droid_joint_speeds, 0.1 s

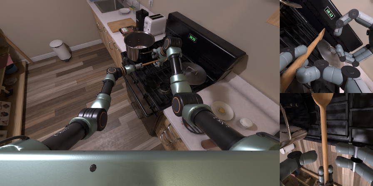R joints 46 -8 62 8 -79 159, 740 -103 1124, 46 28 -84, -76 -36 -54, 26, tips 0 -22 130, 12 21 131, -12 21 131. L joints 34 -7 51 79 -54 45, 707 -27 1115, 51 -85 -13, -55 -44 71, 0, tips 0 -25 104, 12 -39 146, -12 -38 146. Torso joints 901. Base. Head 0 57. Camera 126 0 1649, 54 0 -84, 0 -100 0

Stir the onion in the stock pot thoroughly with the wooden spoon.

[0.00, -0.01, 0.00, -0.01, 0.00, 0.00, 0.79, 0.000, 0.000, 0.000, 0.000, 0.000, 0.000, 0.000, 0.000, 0.000, 0.00, 0.11, 0.15, -0.15, -0.18, -0.09, 1.00, 0.000, 0.000, 0.000, 0.000, 0.000, 0.000, 0.000, 0.000, 0.000, 0.000, 0.000, 0.000, 0.00, 0.00, 0.00]
